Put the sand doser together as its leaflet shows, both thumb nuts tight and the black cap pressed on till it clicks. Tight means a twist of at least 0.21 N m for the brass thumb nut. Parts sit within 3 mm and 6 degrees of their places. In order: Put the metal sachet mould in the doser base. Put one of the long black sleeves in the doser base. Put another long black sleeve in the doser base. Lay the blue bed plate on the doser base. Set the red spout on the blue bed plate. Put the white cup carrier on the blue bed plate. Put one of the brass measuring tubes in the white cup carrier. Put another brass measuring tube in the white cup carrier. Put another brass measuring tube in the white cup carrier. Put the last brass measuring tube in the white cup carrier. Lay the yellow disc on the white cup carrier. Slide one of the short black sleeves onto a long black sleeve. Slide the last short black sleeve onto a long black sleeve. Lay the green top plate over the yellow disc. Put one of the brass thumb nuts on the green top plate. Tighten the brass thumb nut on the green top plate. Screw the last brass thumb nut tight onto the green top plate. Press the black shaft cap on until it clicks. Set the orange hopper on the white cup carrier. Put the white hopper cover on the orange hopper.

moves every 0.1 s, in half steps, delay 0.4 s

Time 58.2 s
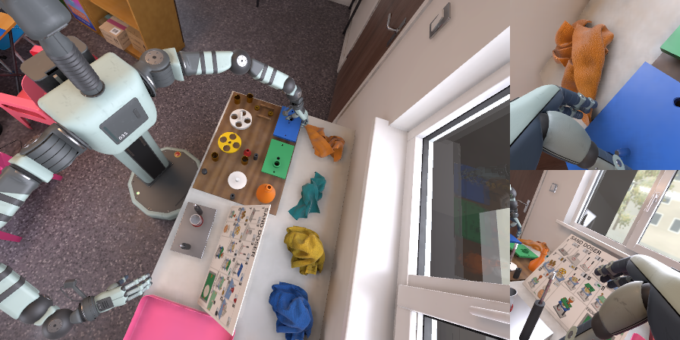C569 R425712230542575551586450502081t513490603i518589604m503590605r489590602e341658249 L581753410483598505406482530081t513509604i518416606m503413605r490412602e503671422

hold
hold
Lt500497500i500500499m500504500r500503500
Lt500495500i500501499m500506500r500505500
Lt500494500i500501499
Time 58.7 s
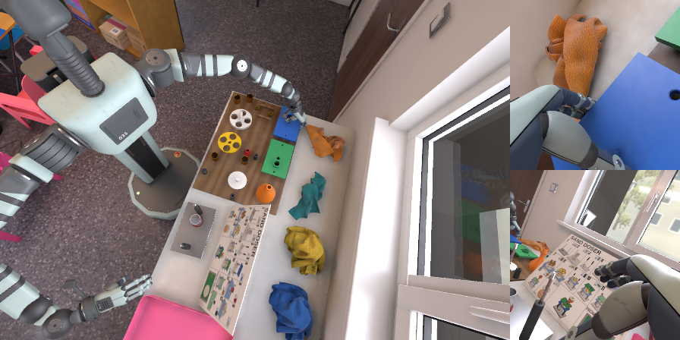C569 R425712230542575551586450502081t513490603i518589604m503590605r489590602e341658249 L581758410484599505406483531081t513509604i518416606m503413605r490412602e503675421

Lt500494500i500495498m500505500r500505500
L497498500t500493500m500505500r500505500
Lt500493500m500505500r500505500
Lt500499500m500505500r500505500
Lt500494501i500499500m500502500r500502500
Lt500485501i500504501m500504500
Lt501476499i500509502m500506500r500502500
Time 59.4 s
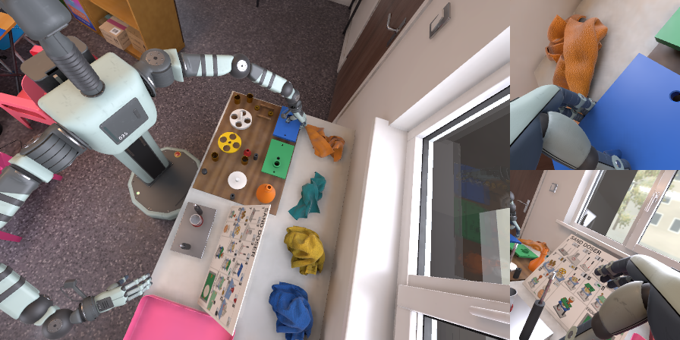C569 R425712230542575551586450502081t513490603i518589604m503590605r489590602e341658249 L581758410484599505406483531070t513501604i518418606m504420605r490419602e503675421

L499492502t501476499m500508500r500503500
L500478500i500508501m500510499r500504500
L499464502m500511499r500505500
L499454502t499480498i500509501
L497452500
L496460499
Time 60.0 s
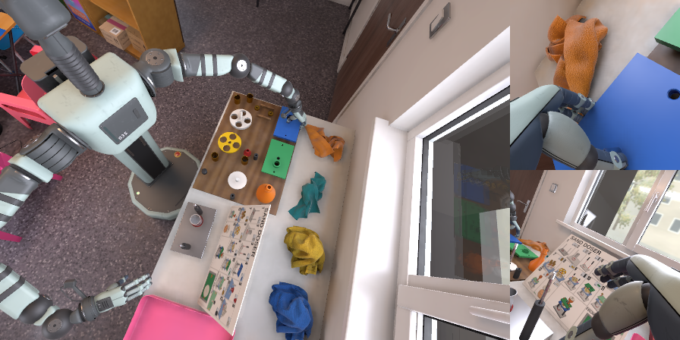C569 R425712230542575551586450502081t513490603i518589604m503590605r489590602e341658249 L581757410484599505406483531063t513495605i518419607m503420605r490421602e503674421

L497476500
hold
hold
hold
hold
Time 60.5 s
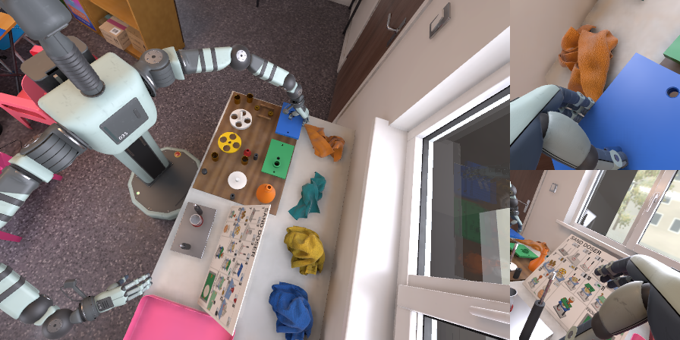C569 R425712230542575551586450502081t513490603i518589604m503590605r489590602e341658249 L581748410484599505406484531062t514495605i517420607m503421605r489421602e503667425

R498498503
R499498504 Lt497480498r501505500 B500498500
R501498508 B500496500
R504498511 L496494499 B500494500
R507498510 B500492500
R509500514 B499490500
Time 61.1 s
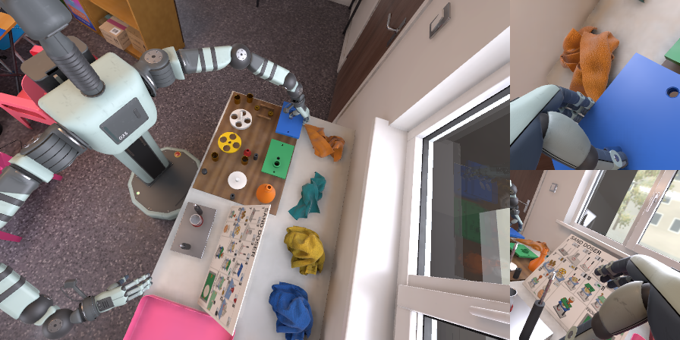C569 R426712230542575551586450502081t513490603i518589604m503590605r489590602e341658249 L581747410484599505406484531062t514495604i517420607m503421605r489421602e503667425

R510500517 B499489500
R511498518 B499488500
R514496521 B499486500
R518498523 B499485500
R516498525 B500485500
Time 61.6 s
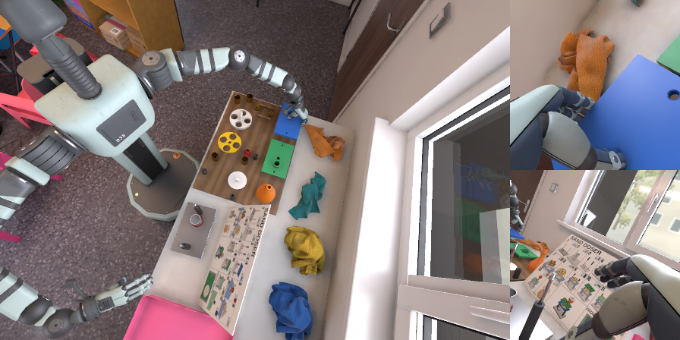C569 R426712230542575551586450502081t513490603i518589604m503590605r489590602e339657246 L579747407484599505406484531062t512495604i517420607m503420605r490421602e500667422

R515500524 B499485500
R518498523 B499484499
R516498525 B499484500
R515498524 B499485500
R516500522 B499486500
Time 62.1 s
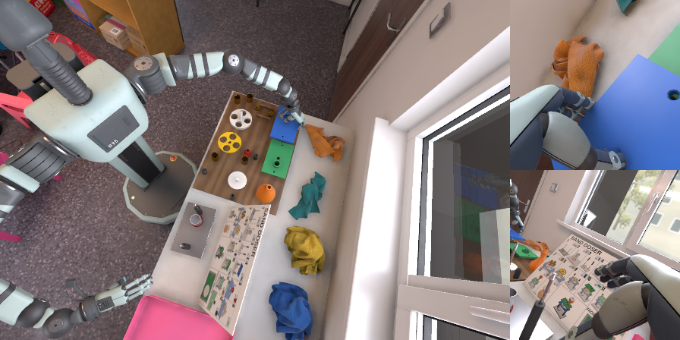C569 R426712230542575551586450502081t513490603i518589604m503590605r489590602e335655240 L574747401484599505406484531062t512495604i517420607m503420605r490421602e495667417

R514498521 B500487500
R513498520 B500488500
R512498517 Lt500480498i499508501m501511499 B499489500
R509498514 B499491500
R505496514501500498500 B500493500
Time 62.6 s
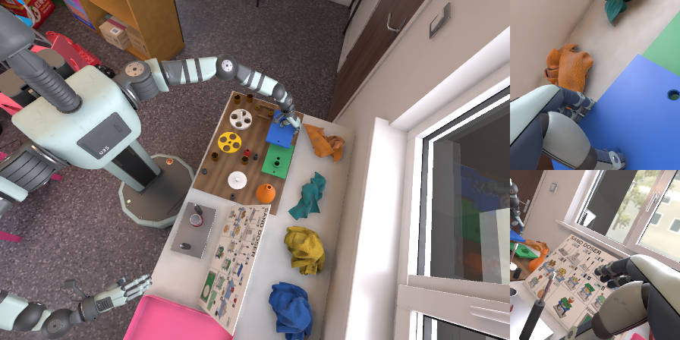C569 R425712230542575551586450502081t513490603i518589604m503590605r489590602e332653233 L568747395484599505406484531062t512495604i517420607m503420605r490421602e490667410

R504498511 B500495500
B500496500
R500498503
hold
hold
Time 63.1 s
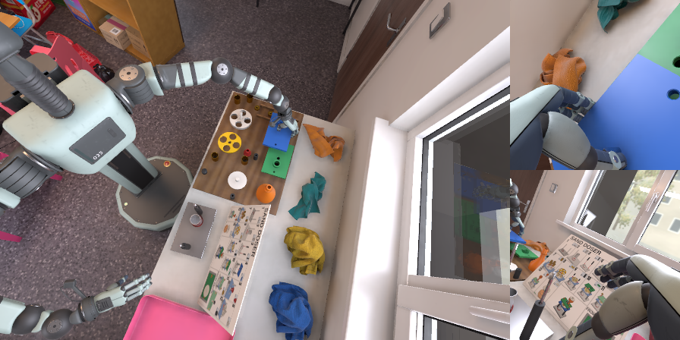C569 R425712230542575552586450502081t513490603i518589604m503590605r489590602e330652229 L564746390484599505406484531062t512495604i517420607m503421605r490421602e486667406

hold
L489478492
L480460477
L463454459
L446454442
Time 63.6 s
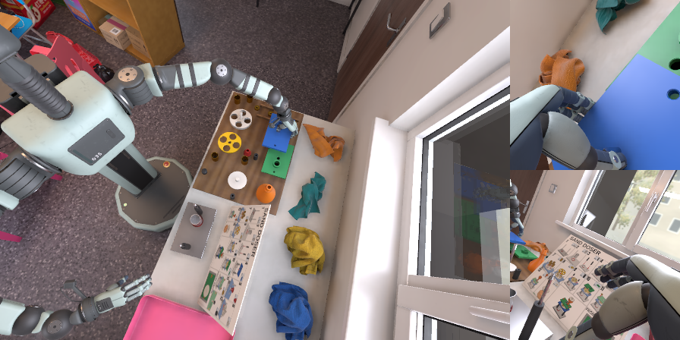C569 R425712229542575552586450502081t513490603i518589604m503590605r489590602e330652228 L564747390484599505406484531062t513495604i517420607m503421605r490421602e486667405

L439452431
L439452429500498500500
L439452429
L437452427
L437452427
